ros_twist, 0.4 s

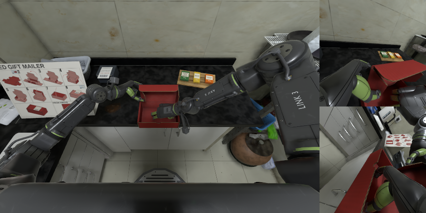R 438 -19 810, 33 3 -94, 0 100 3, 90, tips 15 -6 124, 24 100 125, 6 98 125, -10 40 66, -21 39 59. L 505 89 929, -6 -76 -64, -100 8 0, 44, tips 15 -15 125, 24 -74 125, 6 -74 125, -10 -40 66, -21 -39 60. Base. Head 0 55. Camera 91 1 1413, 57 0 -82, 0 -100 0

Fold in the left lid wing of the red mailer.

right_twist: {linear: {x: 0.000, y: 0.000, z: 0.000}, angular: {x: 0.00, y: 0.00, z: 0.00}}
right_gripper: {position: 0.075}
right_thumb: {thumb_x: 0.000, thumb_y: 0.000, thumb_z: 0.000}
right_index: {index_x: 0.000, index_y: -0.003, index_z: 0.002}
right_middle: {middle_x: 0.000, middle_y: 0.000, middle_z: 0.000}
right_ring: {ring_x: 0.000, ring_y: 0.000, ring_z: 0.000}
right_little: {little_x: 0.000, little_y: 0.000, little_z: 0.000}
left_twist: {linear: {x: 0.000, y: -0.003, z: 0.001}, angular: {x: 0.00, y: 0.00, z: 0.00}}
left_gripper: {position: 0.040}
left_thumb: {thumb_x: 0.002, thumb_y: -0.008, thumb_z: 0.000}
left_index: {index_x: 0.000, index_y: 0.000, index_z: 0.000}
left_middle: {middle_x: 0.000, middle_y: 0.000, middle_z: 0.000}
left_ring: {ring_x: 0.000, ring_y: 0.000, ring_z: 0.000}
left_little: {little_x: 0.000, little_y: 0.000, little_z: 0.000}
cmd_vel: {linear: {x: 0.000, y: 0.000}, angular: {z: 0.000}}
head: {pan: 0.00, tilt: 0.00}
